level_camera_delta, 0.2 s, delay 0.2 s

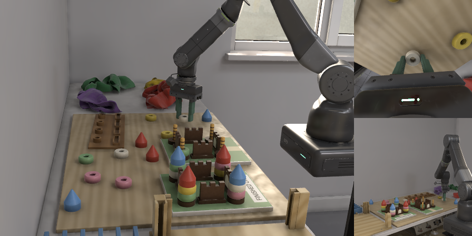R 49 473 1486, 0 100 0, -82 0 57, 41. Base. Camera 1339, 1 31 95, 100 -4 0

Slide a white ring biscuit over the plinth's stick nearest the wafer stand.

R487458419500500500498
